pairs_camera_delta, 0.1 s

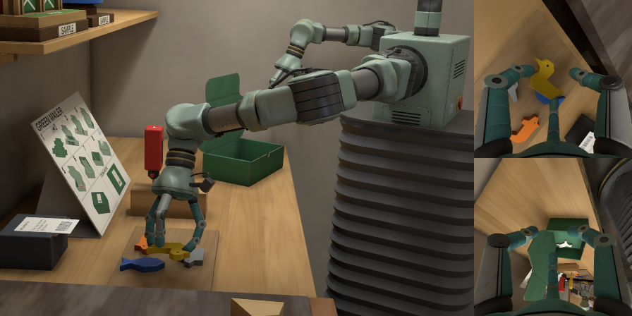R 135 -210 2124, -39 92 9, 44 27 -86, 54, tips 0 -35 147, 30 17 147, -30 17 146. L -137 165 1211, -14 97 -19, -22 -22 -95, 65, tips 0 38 146, 37 -20 146, -37 -19 146. Base. Camera 1438, 5 -96 -27

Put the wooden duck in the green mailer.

R: position x=+0 y=+0 z=+0 grip=+1 thumb thumb_x=+0 thumb_y=+0 thumb_z=+0 index index_x=+0 index_y=+0 index_z=-1 middle middle_x=+0 middle_y=+0 middle_z=+0 | L: position x=+27 y=-26 z=+69 rotation rx=+2.6 ry=+3.1 rz=-1.3 grip=-15 thumb thumb_x=+0 thumb_y=+0 thumb_z=+0 index index_x=-6 index_y=+1 index_z=-1 middle middle_x=+6 middle_y=+1 middle_z=-1 | base forward=+0 left=+0 turn_left=+0.0
